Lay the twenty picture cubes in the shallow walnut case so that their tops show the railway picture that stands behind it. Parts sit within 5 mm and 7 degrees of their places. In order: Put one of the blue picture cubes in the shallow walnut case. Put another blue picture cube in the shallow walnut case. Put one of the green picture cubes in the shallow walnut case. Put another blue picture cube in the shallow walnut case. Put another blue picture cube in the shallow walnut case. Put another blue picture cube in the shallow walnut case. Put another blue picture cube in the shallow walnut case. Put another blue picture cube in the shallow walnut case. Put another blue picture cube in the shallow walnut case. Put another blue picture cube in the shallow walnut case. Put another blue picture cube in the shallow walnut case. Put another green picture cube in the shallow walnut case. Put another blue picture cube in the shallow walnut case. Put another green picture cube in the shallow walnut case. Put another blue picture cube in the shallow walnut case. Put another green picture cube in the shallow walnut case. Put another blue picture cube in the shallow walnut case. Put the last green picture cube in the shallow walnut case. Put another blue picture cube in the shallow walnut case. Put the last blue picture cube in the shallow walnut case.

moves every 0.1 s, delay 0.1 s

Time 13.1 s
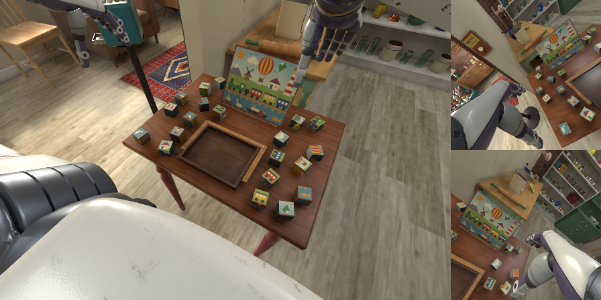C554 R541553341500600500553500585096t515488623i521606624m504606625r487607622l472604602e594522272 L428555363500600500447500415096t515512623i521394624m504394625r487393622l472396602e376563298

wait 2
Li501500500r500511501l500502501
Li502500500m501500500r500542494l502524507
Li502500500m502500500r502563467l506554496
Lr503550448l507560468
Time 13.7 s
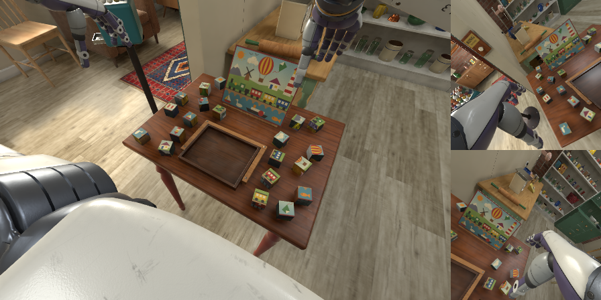C554 R541553341500600500553500585096t515488623i521606624m504606625r487607622l472604602e594522272 L429555363500600500447500415096t515512623i523395624m505394625r487424620l473412608e376563298

Ll505537455
Ll501510465
Ll500500486
Lr500499495l500499494
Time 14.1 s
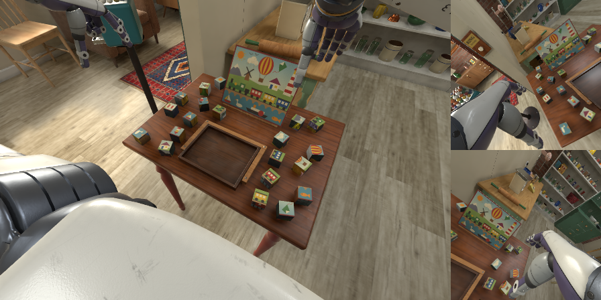C554 R541553341500600500553500585096t515488623i521606624m504606625r487607622l472604602e594522272 L429555362500600500447500415096t515512623i523394624m506394625r490461571l478462564e376563298

hold
Ri501500500r500489501l500498501 Lr500500498
Ri502500500m501500500r500458494l502476507 Lr500500499
Ri502500500m502500500r502437467l506446496
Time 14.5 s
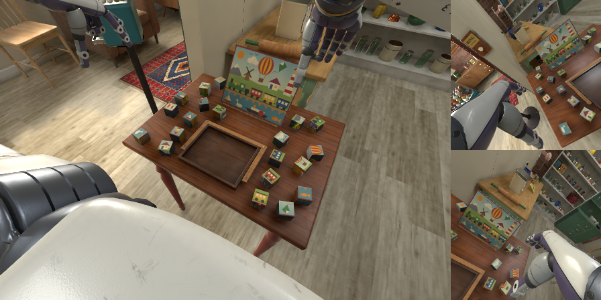C554 R541553341500600500553500585096t515488623i522605624m504606625r487599622l472602603e594522272 L429555362500600500447500415096t515512623i523394624m506394625r490460567l479461560e376563298

Rm502500500r503450448l507440468
Rl505463455
Rl501490465
Rl500500486
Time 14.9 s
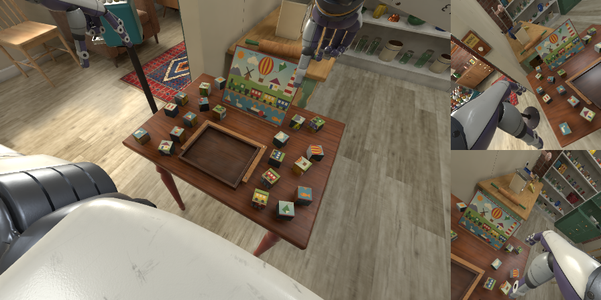C554 R541553341500600500553500585096t515488623i523606624m506606625r490539572l479538570e594522272 L428555362500600500447500415096t515512623i523394624m506394625r490460566l479461560e376563298

Rr500501495l500501494
R500498500 L500498500
R500493500e500494500 L500493500e500493500
R500486500e500486500 L500486500e500486500
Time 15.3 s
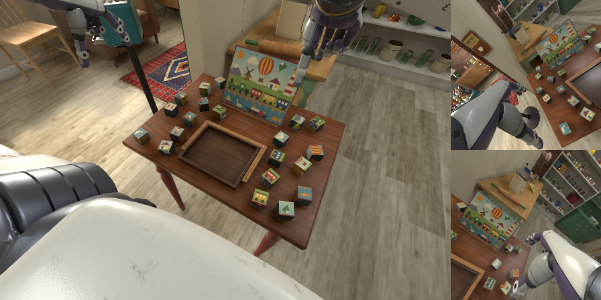C554 R541552341500600500553500585096t515488623i523606624m506606625r490540567l479539560e594522272 L428554362500600500447500415096t515512623i523394624m506394625r490460566l479461560e376563298

R500480500e500479500 L500480500e500479500
R500474500e499475500 L500474500e501476502
R500470500e499473500 L500470500e501473503
R500470500e499473500 L500471500e501473502
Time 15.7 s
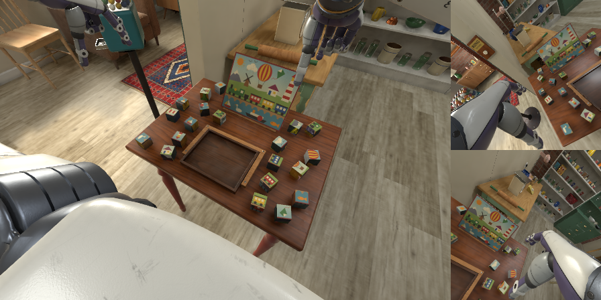C554 R541551342500600500553500585096t515488623i523606624m506606625r490540566l479539560e594523272 L428554363500600500447500415096t515512623i523394624m506394625r490460566l479461560e376564298

R500474500e500474500 L500474500e500474500
R500477500e500475500 L500476500e500475499
R500476500e500475500 L500475500e500475500
R500475500e500475500 L500475500e500475500
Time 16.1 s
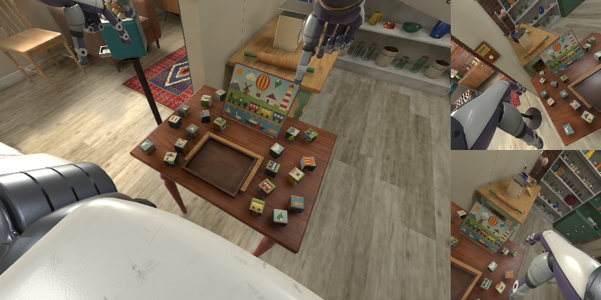C554 R541551341500600500553500585096t515488623i523606624m506606625r490540566l479539560e594523272 L428553363500600500447500415096t515512623i523394624m506394625r490460566l479461560e377563299

R500475500e500475500 L500475500e500475500
R500476500e500476500 L500476500e500475500
R500477500e500477500 L500477500e500476499
R500477500e500477500 L500477500e500477500
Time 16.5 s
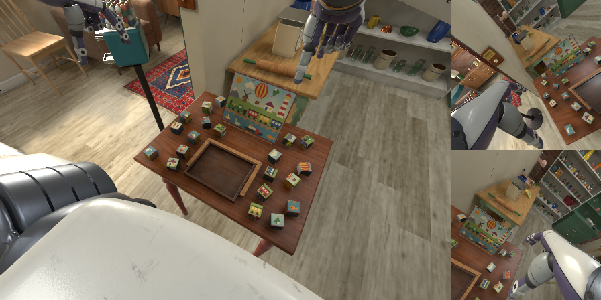C554 R541551341500600500553500585096t515488623i523606624m506606625r490540566l479539560e594523272 L428553363500600500447500415096t515512623i523394624m506394625r490460566l479461560e377563299

R500478500e500477500 L500477500e500477500
R500478500e500477500 L500478500e500477500
R500481500e501479500 L500481500e499479498
R500486500e502484500 L500487500e499484496
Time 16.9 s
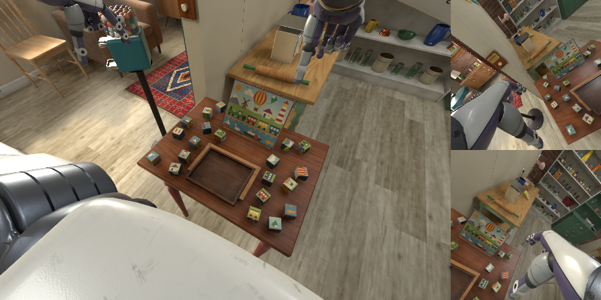C554 R541551341500600500553500585096t515488623i523606624m506606625r490540566l479539560e593523272 L428553363500600500447500415096t515512623i523394624m506394625r490460566l479461560e376563299

L500494500
hold
hold
hold
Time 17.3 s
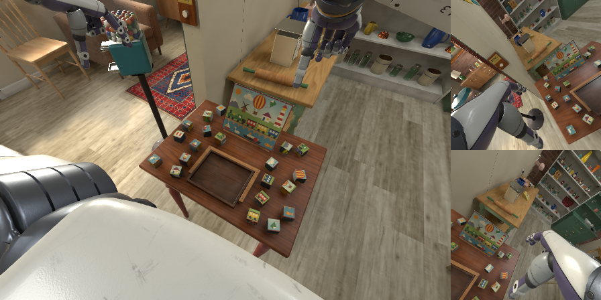C554 R541553341500600500553500585096t515488623i523606624m506606625r490540566l479539560e594523272 L428555363500600500447500415096t515512623i523394624m506394625r490460566l479461560e376563298

hold
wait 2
L500501502
L501503504500500499500
L501506507e501505501
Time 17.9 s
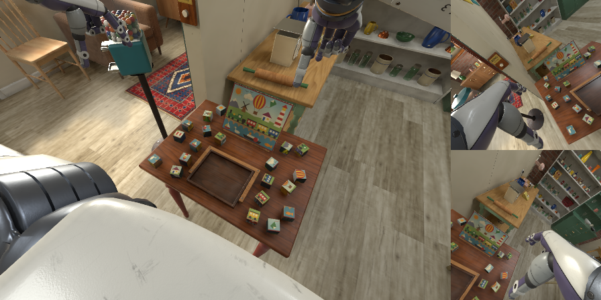C554 R541553341500600500553500585096t515488623i523606624m506606625r490540566l479539560e594522272 L429555363500600500447500415096t515512623i523394624m506394625r490460566l479461560e376563298

L502509509500500498500e503508503
L503512513500500497500e505510506
L505514515500499497500e505510506
L507516518500500497500e507511509
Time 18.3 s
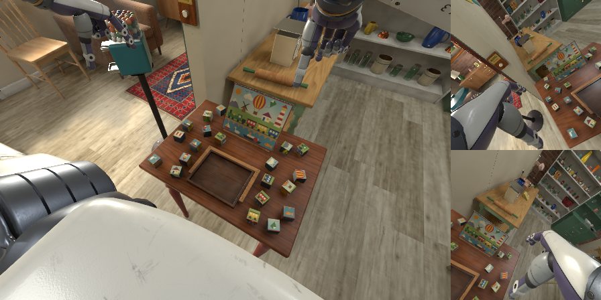C554 R541553341500600500553500585096t515488623i523606624m506606625r490540566l479539560e594522272 L429558366502600500447501415096t515512623i523394624m506394625r490460566l479461560e377565299

L509518519500500497500e507513508
L511520521500501497500e509512511
L514521522500501497500e510513512
L517522523501502498500e511513513
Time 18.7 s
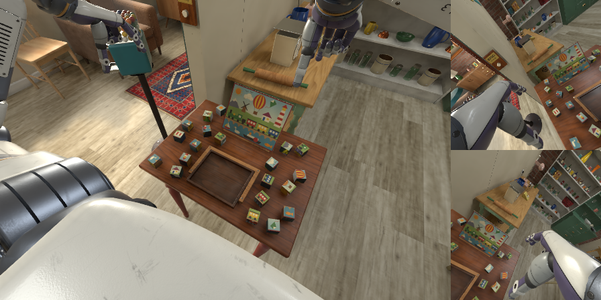C554 R541553341500600500553500585096t515488623i523606624m506606625r490540566l479539560e594522272 L433565373506600499447503415096t515512623i523394624m506394625r490460566l479461560e380569302

L520522523501502498500e512512514
L522522523502502498500e513512514
L524521522502503499500e514511515
L525520521502503500500e514510516
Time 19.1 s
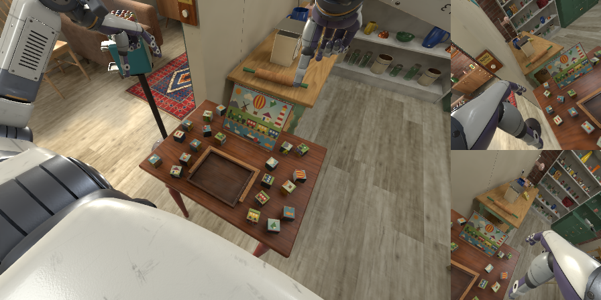C554 R541553341500600500553500585096t515488623i523606624m506606625r490540566l479539560e594522272 L440573382509600500445505417096t515512623i523394624m506394625r490460566l479461560e384574307

L526518520502504500500e515508517
L526516519503504500500e514506516
L525513517503504501500e513504514
L523511515503503502500e512503513
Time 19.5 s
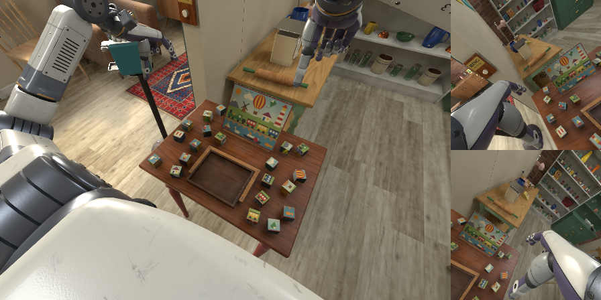C554 R541553341500600500553500585096t515488623i523606624m506606625r490540566l479539560e594522272 L448579389509600501441506419096t515512623i523394624m506394625r490460566l479461560e390576313

L521509513503503502500e511502512
L518508510503503501500
L515506508502502501500
L512504506502502501500
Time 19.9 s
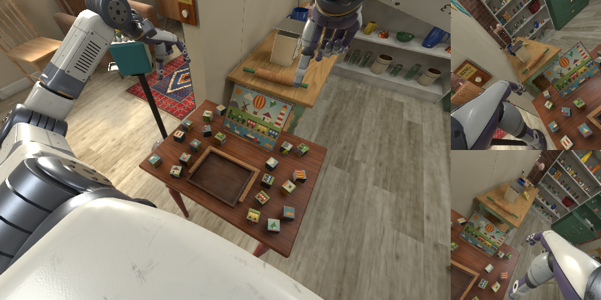C554 R541553341500600500553500585096t515488623i523606624m506606625r490540566l479539560e594522272 L457584394507600504437508422096t515512623i523394624m506394625r490460566l479461560e394577318

L508502504
hold
L501500501
hold
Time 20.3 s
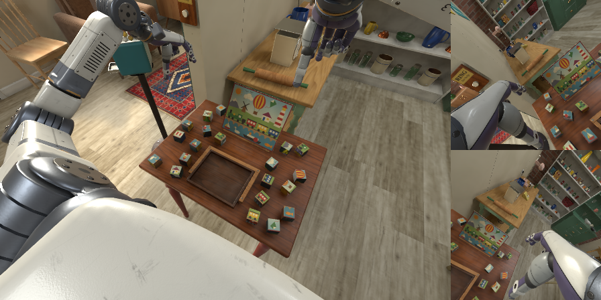C554 R541553341500600500553500585096t515488623i523606624m506606625r490540566l479539560e594522272 L461585397506600506435509424096t515512623i523394624m506394625r490460566l479461560e396577320

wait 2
R499501500500500501500
R496504499500500504500
R491508498499500508500e503502499
R485512497498500512500e504502498
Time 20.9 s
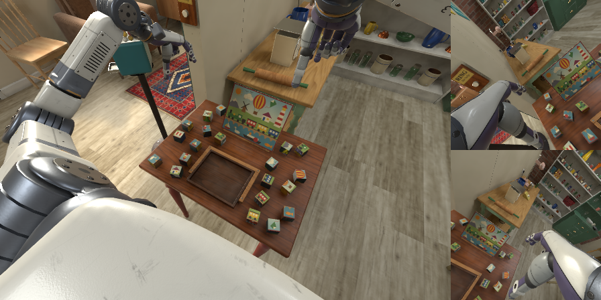C554 R540553341497600500553502585096t515488623i523606624m506606625r490540566l479539560e594523272 L461585397506600507435509424096t515512623i523394624m506394625r490460566l479461560e396577320

R479516496497501516500e504502498
R473519494496502521500e506507498
R468520491495504526500e508510498
R464520488492507531500e510510496
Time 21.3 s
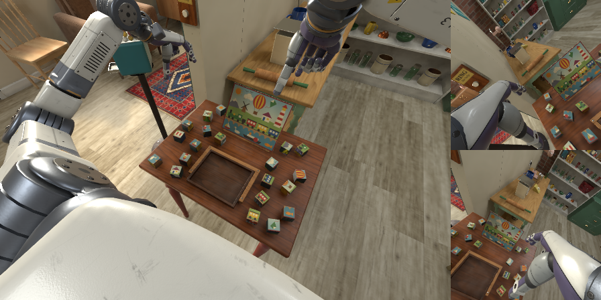C554 R531559339474597496552517583096t515488623i523606624m506606625r490540566l479539560e596524271 L461585397506600507435509424096t515512623i523394624m506394625r490460566l479461560e396577320

R460517484489509535500e511509495
R456514481486512539500e512512495
R455508479482516542500e513513494
R456502479477519545500e513515494
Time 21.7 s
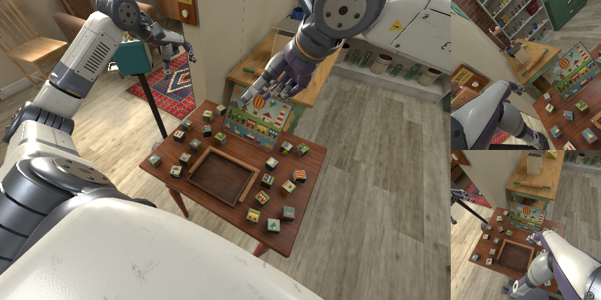C554 R516565334438578490548547574096t515488623i523606624m506606625r490540566l479539560e599528270 L461585397506600507436509424096t515512623i523394624m506394625r490460566l479461560e396577320

R459495481472523547500e513515493
R465488484467526548500e514517492
R472483489461529549500e515519491
R482480497456532549500e514520491
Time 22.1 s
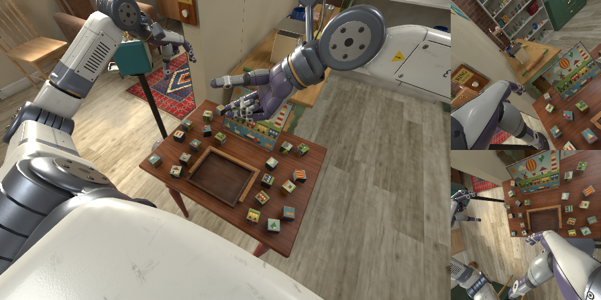C554 R497560326402518500517593532096t515488623i523606624m506606625r490540566l479539560e604533267 L461585397506600507435509424096t515512623i523394624m506394625r490460566l479461560e396577320

R492481505451534550500e514520490
R503486513447535549500e514521489
R514493520444535548500e513522489
R524504524441536547500
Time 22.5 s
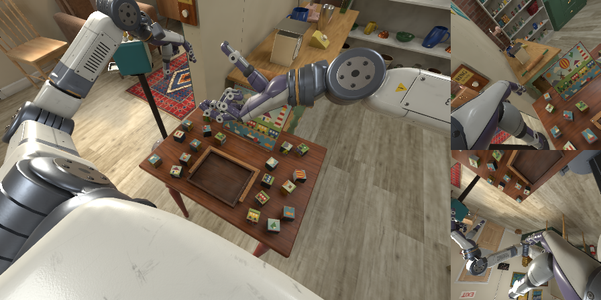C554 R495552331417472548456587476096t515488623i523606624m506606625r490540566l479539560e609540264 L461585397506600507435509424096t515512623i523394624m506394625r490460566l479461560e396577320

R532516525440536546500
R538530523440536545500
R542542518441536543500
R543552511442536540500
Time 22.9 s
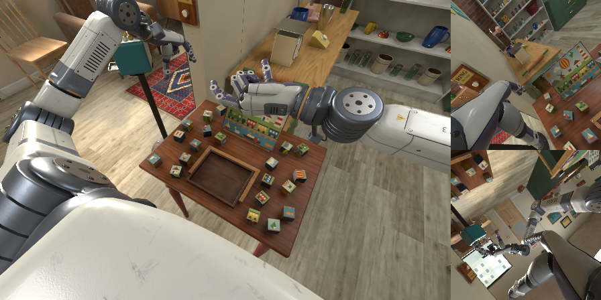C554 R509560342466495594407516468096t515488623i523606624m506606625r490540566l479539560e614548259 L461585397506600507435509424096t515512623i523394624m506394625r490460566l479461560e396577320

R543560502444537537500e511517485
R541565491447537534500e509515486
R538567482450536530500e508515486
R534566474454535527500e507513487
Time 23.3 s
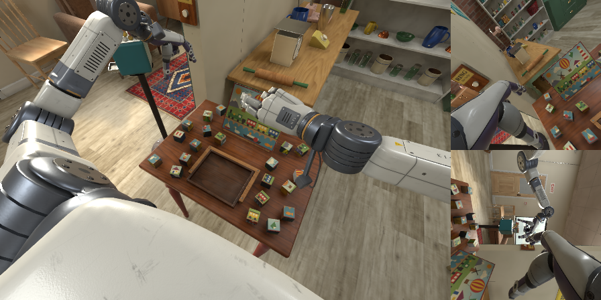C554 R526585341499555583410464524096t515488623i523606624m506606625r490540566l479539560e618555253 L461585397506600507435509424096t515512623i523394624m506394625r490460566l479461560e396577320

R529562467458533522500e506513488
R525556463462531518500e505511489
R521549461466529514500e504509491
R518542462470526511500
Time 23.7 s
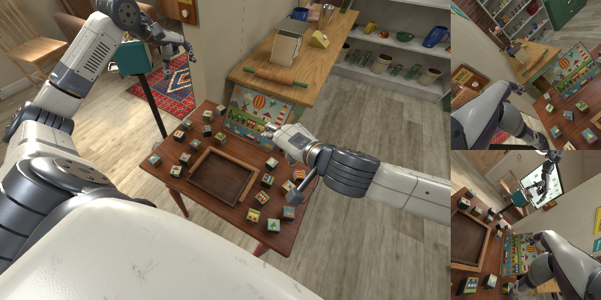C554 R538610327505591541443469576096t515488623i523606624m506606625r490540566l479539560e621561248 L461585397506600507435509424096t515512623i523394624m506394625r490460566l479461560e396577320

R514535464474522508500
R511527469479518506500
R508520474483514504500e502502496
R506513481488509502500
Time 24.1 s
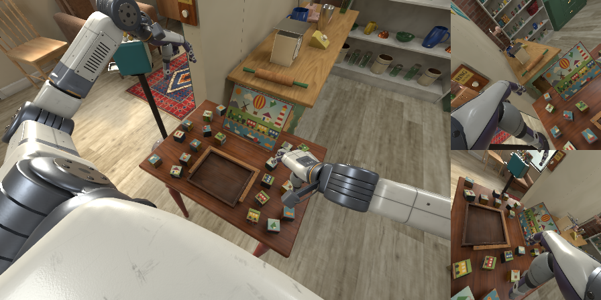C554 R542622314502599512467490594096t515488623i523606624m506606625r490540566l479539560e622565245 L461585397506600507435509424096t515512623i523394624m506394625r490460566l479461560e396577320

R503507489493505501500
hold
R500501499499501500500
hold
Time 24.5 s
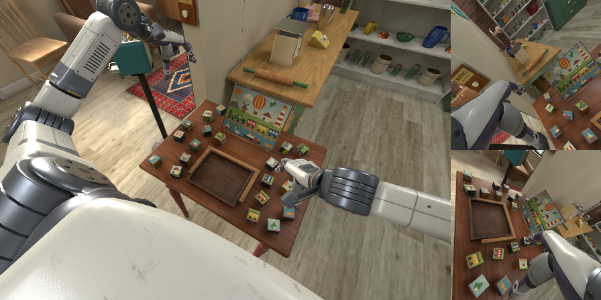C554 R544626308500600500476500597096t515488623i523606624m506606625r490540566l479539560e622565244 L461585397506600507436509424096t515512623i523394624m506394625r490460566l479461560e396577320

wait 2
R504500513501505500500t500511501i500485501m500488500 L506509507500501500500t500489501i500515501m500512500
R509502528502512500500 L513520514501502499500
R515507547504520500500t500514501i500488500m500488500e487511518 L522535524501503499500t500486501i501512500m500512500
R519512560505526500500t500512500i501489500m500488500e481514525 L528545531502503499500t500488500i501511500m500512500
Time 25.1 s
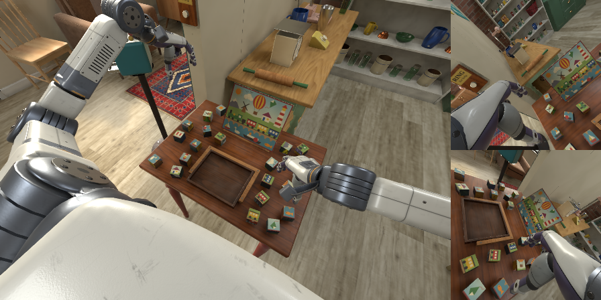C554 R545626313500600501483499599083t515497624i523593626m506597625r490540566l479539560e621566246 L463588399506600507435509425083t515503624i523407626m506403625r490460566l479461560e398579322

R521516567506529500500t500512500i501488500m500488500e475518529 L531552533502504499500t500488500i500512500m500512500
R522520567506529499500t500511500i500490500m500488500e469521531 L531555532502504498500t500489500i500506500m500512500
R521524565506528498500t500504500m500495500e464522532 L529556530502504498500t500496500i500505500m500505500
R521528564506528498500t500503500m500496500e459522533 L528557529503503498500t500497500m500504500
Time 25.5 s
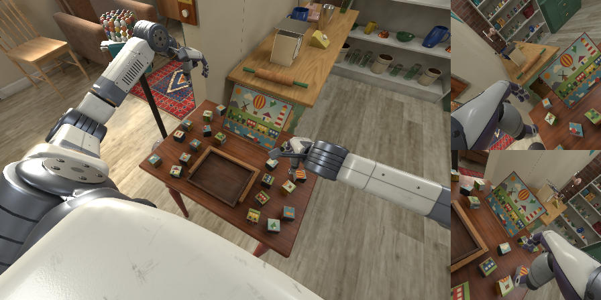C554 R553631336501600507518493598055t515511624i524579625m506582625r490540566l479539560e612572256 L474606410508599508431511428056t515489624i524420625m506418625r490460566l479461560e410588326

R520532564506528498500t500503500e452523534 L527558529503503499500t500497500
R519534561505527497500i500498500m500497500r500500499e446521532 L526559528502503499500i500502500m500503500
R515530549504522497500i501500500m500499500r500501500e448517528 L525559528502503499500i499500500m500501500
R511524536504516497500i500501500r500501500e455512521 L523558525502503498500i500499500
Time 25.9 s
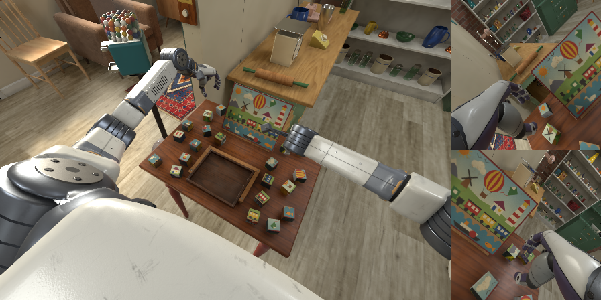C554 R560641357506599511547487587049t515514624i524578625m506579625r490540566l479539560e595580269 L484625420510599510429514431049t515486624i524422626m506421625r490460566l479461560e425595330

R507515522503510498500i500501500r500500501 L519549520i500499500
R504508512502505499500r500499500 L515537515502502499500
R502503505 L509523509
L505513505
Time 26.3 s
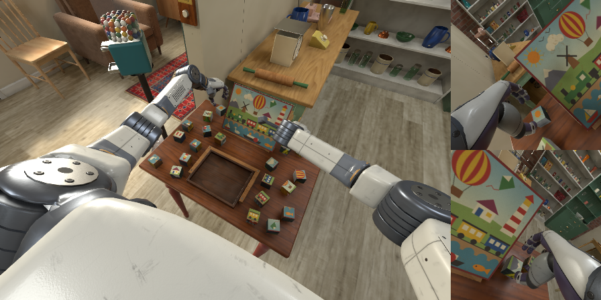C554 R564650370511599513563483576048t515515625i524578625m506578625r490540566l479539560e582584274 L493647430513599511426517435048t515485625i524422626m506422625r490460566l479461560e442597334

hold
hold
hold
hold
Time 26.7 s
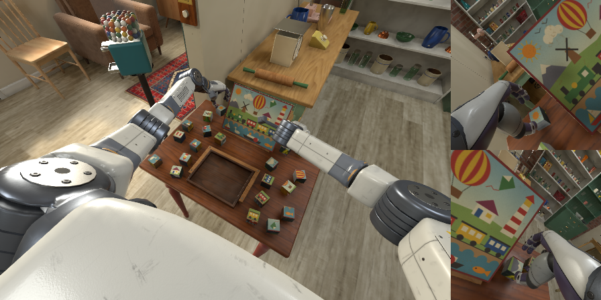C554 R564650371512598513563482575048t515515625i524578625m506578625r490540566l479539560e582584275 L494650431513598511426517435048t515485625i524422626m506422625r490460566l479461560e445596335

hold
L499509500
L498518500500499500500
L498523499
L499520500t500495500i500505500m501505500
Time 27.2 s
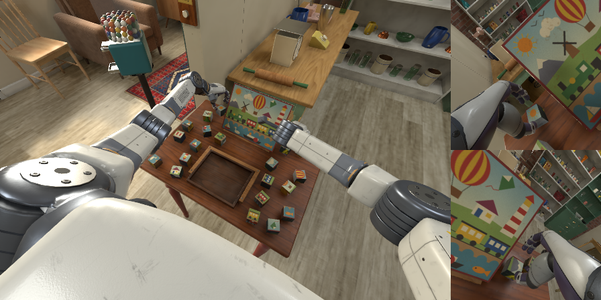C554 R564650371512598513563482575048t515515625i524578625m506578625r490540566l479539560e582584275 L493655431513599511426517435048t515485625i524422626m506422625r490460566l479461560e446596335

L500515500
L500509500t500495500i500505500m500505500
L500505500t500496500i500506500m500505500
Lt500496500m500505500
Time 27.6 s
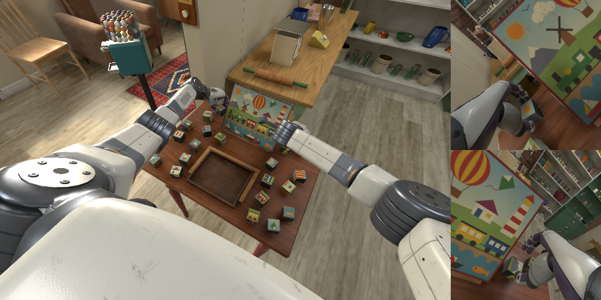C554 R564650371512598513563482575048t515515625i524578625m506578625r490540566l479539560e581584275 L493660431513598512426517435038t515480625i524427626m506427626r490460566l479461560e449596335

Lt500497499i500501499m500501499
L499500500t501491498i499503499m500503498r500500498l500500498
L499496500t501486497i499506499m499505498r500500497l501500497
L500488500t501486497i499507499m499507498r500500497
L500474500t501486497i500508498m500508498r500500497l501499497
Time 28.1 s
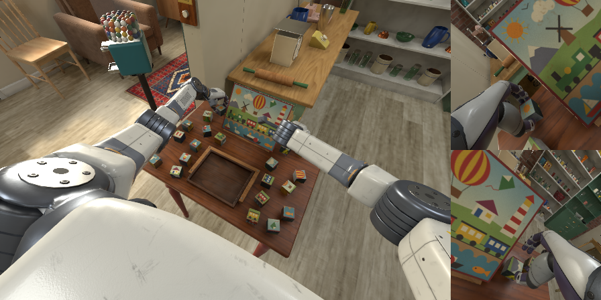C554 R564650371512598513563482575048t515515625i524578625m506578625r490540566l479539560e581584275 L493660431513599512426517435035t515478624i523429625m506428625r490460564l479461558e450596335

L499464499r500500497
L493468490500499500500r500500497l500500498
L486482478500498500500r500500497l500500498
L478489463499496500500
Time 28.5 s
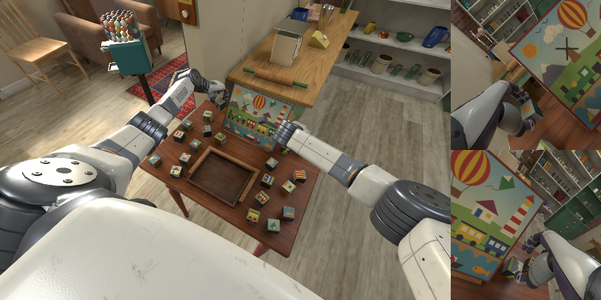C554 R564650371511598513563482575048t515515625i524578625m506578625r490540566l479539560e581584275 L492649430513598512427517434034t515478624i524430625m507429625r490460561l479460555e442597333

L474489453499495500500r500499497l500499498
L474488443499494500500
L477489439499494500500
L482491435499493500500m499506498r499499499l500499499
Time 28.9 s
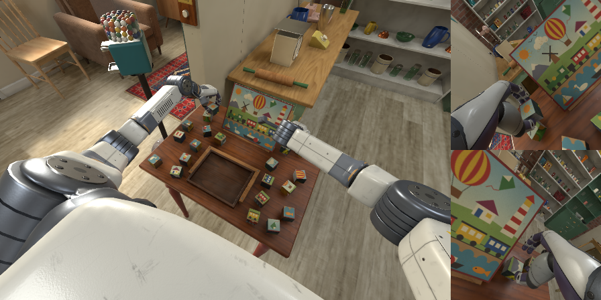C554 R564650371511598513563482575048t515515625i524578625m506578625r490540566l479539560e582584275 L484645414511599512431517430034t515478624i524430625m507429625r490459558l479459552e421604321

L488494435499492500500
L495499434499492500500
L501502434499492501500r500498499l500500499
L509506434498492501500
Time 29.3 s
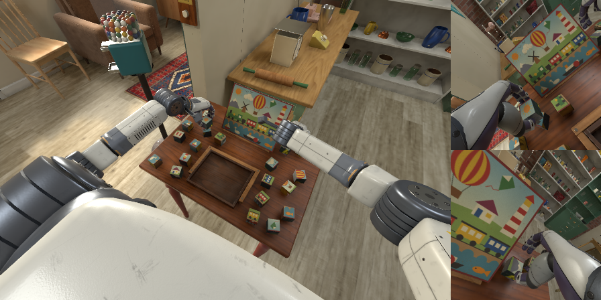C554 R564650371511598513563482575048t515515625i524578625m506578625r490540566l479539560e582584275 L478642389510599513438516423034t515478624i524430625m506429625r490459557l478458552e403604304

L515509437498492501500
L518510448499494500500
L517509461499495500500
L512506477
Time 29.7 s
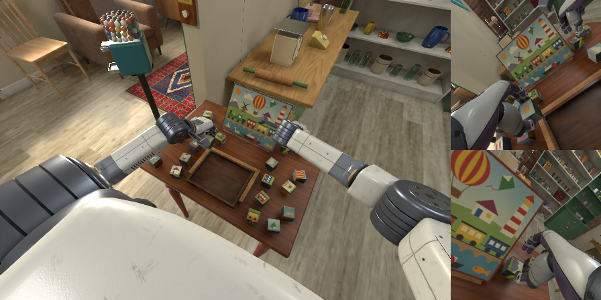C554 R564650371511598513563482575048t515515625i524578625m506578625r490540566l479539560e582584275 L482645365508599513446515417034t515478624i524430625m506429625r490457556l478458551e401612288

L506504488
L502502496
L501501498
hold
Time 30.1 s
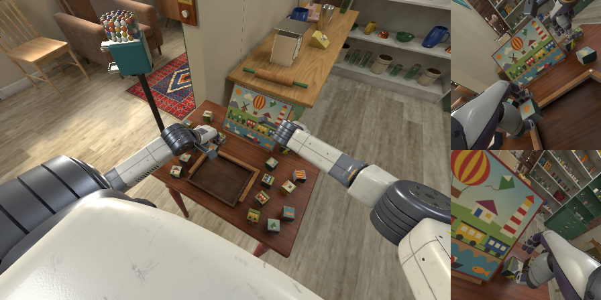C554 R564650371512598513563482575048t515515625i524578625m506578625r490540566l479539560e581584275 L485646359507599512448514416034t515478624i524430625m506429625r490457556l478458551e403615284

hold
hold
R500509500 L500508501500499500500
R499518499500501500500 L500516501
R499523498e489518495 L500521501
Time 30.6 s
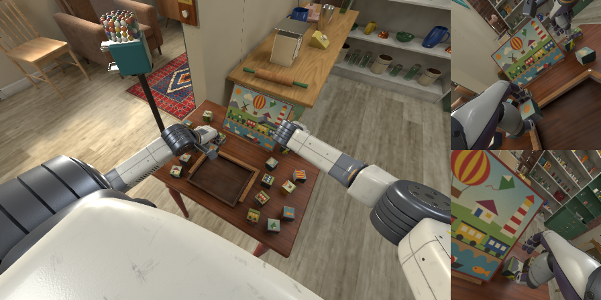C554 R564651371512598513563482575048t515515625i524578625m506578625r490540566l479539560e581584275 L486647359507599512448514416034t515478624i524430625m506429625r490457556l478458551e404615283

R499521499t500505500i500495500m500495500 L499519502
R500515500 L499518502
R501510500t500505500i500495500m500495500 L499517502
R500505500t500504500i500495500m500495500 L499514504
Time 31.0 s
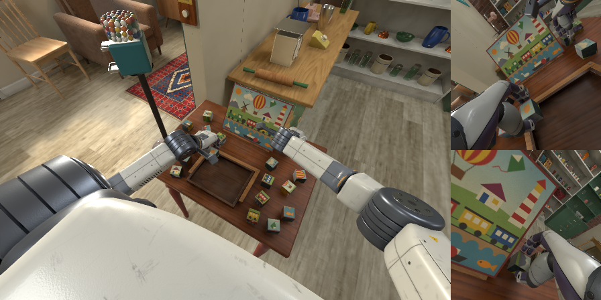C554 R564658371512598513564483575041t515519625i524574625m506574625r490540566l479539560e577589273 L485654359507599512449514415034t515478624i524430625m506429625r490457556l478458551e405617281

R500503500t500504500i500495500m500495500 L499509505t501489498i499505499m500505499
Rt500502499i500499499m500499499 L499504504t500496500i500502500m500502500
Rt500508498i499497499m500497498r500501498l500500499 L499502502t500501500i500499500m500499500
Rt501514497i499495499m500495498r500500497l501500497 Lt500503500i500497500m500496500
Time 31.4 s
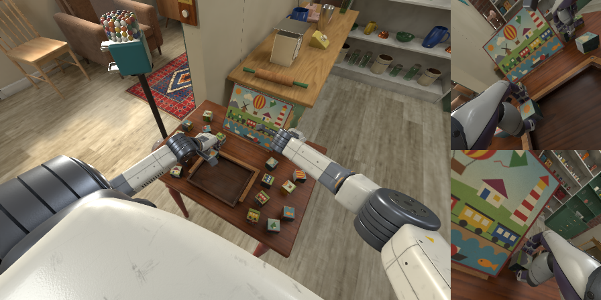C554 R564660371512598513564482575036t515520625i524571626m506571626r490540566l479539560e576590274 L485658361507599512449514415035t515479624i524430625m506429625r490457556l478458551e406617281

Rt501514497i499493499m500494498r500500497 Lt500504500i500495500m500495500
Rt501514497m500493498r500500497l501501497 Lt500504500i500494500m500494500r500502504l500501504
Ri499492498r500500497 Lr500501503l500501503
Rr500500497l500500498 Lt500501500m500498500r500502506l501502506
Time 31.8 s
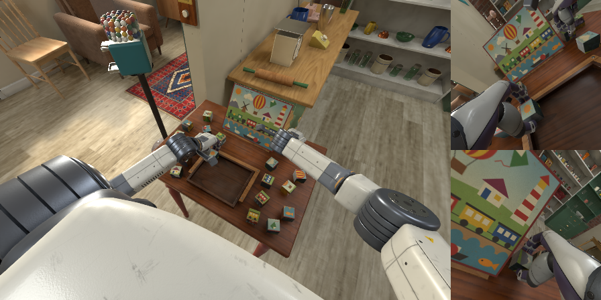C554 R564660371512598513564482575034t515522624i523571625m506571625r490540563l479539557e576590273 L485659361507599512449514415044t515483625i524425625m506424625r490458557l478459552e406617281

R500499500r500500497l500500498 Lr500500504l501500503
R500495500 Lr500500504l500500503
R500488500i500493499r500501497l500501498 L500499500r500500502l500500502
R500474500 L500494500r500500502
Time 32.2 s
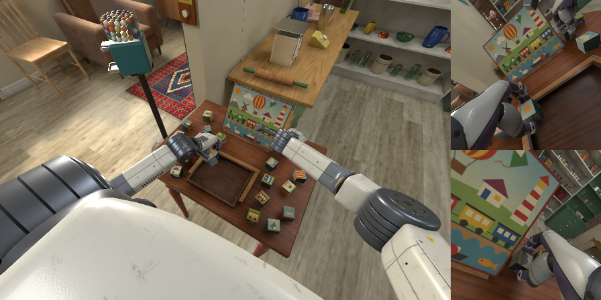C554 R564660371512598513564482575034t515522624i523571625m506571625r491540559l479540554e577590273 L485659361507599512449514415047t515484625i524422625m506422625r490459562l478460557e406617281

R499465498 L500488500r500500502
R494469489500499500500t502514497r499501499l500501498 L501480500l501500501
R486481477e521496492 L501477500500501500500r500501501
R475490461500496500500e523502487 L501481503500506501500r500501501
